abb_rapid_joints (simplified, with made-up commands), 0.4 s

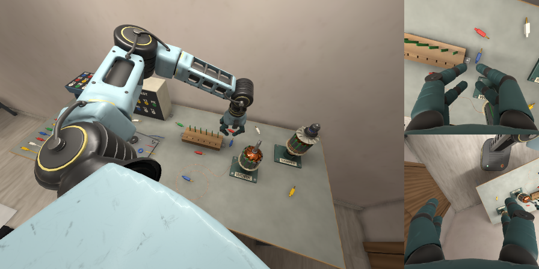R joints 24 143 5 92 -34 115 95, 273 -388 589, 0 0 -100, 0 100 0, 112, tips 19 -66 131, 19 66 131, -19 66 131, -19 -66 131. L joints 101 47 -119 104 -96 68 7, 482 222 136, 10 8 -99, 62 -78 0, 14, tips 19 15 131, 19 -16 131, -19 -15 131, -19 15 131. Torso joints 778. Base. Head 42 54. Camera 107 49 648, 43 39 -81, 67 -74 0
T_ROB_R: MoveAbsJ [24.2,143.4,4.7,92.0,-34.1,115.2,95.4], v10, fine, tool0;
T_ROB_R: g_MoveTo 111.7;
T_ROB_R: Set_thumb [18.6,-65.8,131.2];
T_ROB_R: Set_index [18.6,65.7,131.2];
T_ROB_R: Set_middle [-18.6,65.7,131.2];
T_ROB_R: Set_ring [-18.6,-65.7,131.2];
T_ROB_L: MoveAbsJ [100.7,46.9,-119.2,104.4,-95.9,68.2,6.7], v10, fine, tool0;
T_ROB_L: g_MoveTo 14.5;
T_ROB_L: Set_thumb [18.6,15.1,131.1];
T_ROB_L: Set_index [18.6,-15.6,131.2];
T_ROB_L: Set_middle [-18.6,-15.3,130.7];
T_ROB_L: Set_ring [-18.6,14.7,131.1];
Set_torso [777.6];
Set_base [0.0,0.0,0.0];
Set_head [42.1,54.0];

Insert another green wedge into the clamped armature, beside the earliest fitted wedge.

T_ROB_L: MoveAbsJ [98.0,45.9,-118.4,99.0,-94.1,71.1,37.2], v60, fine, tool0;
T_ROB_L: g_MoveTo 14.6;
T_ROB_L: Set_index [18.6,-15.8,131.2];
T_ROB_L: Set_middle [-18.6,-15.4,130.6];
T_ROB_L: Set_ring [-18.6,15.0,131.2];
Set_base [-0.1,-0.1,0.0];
Set_head [42.0,54.0];
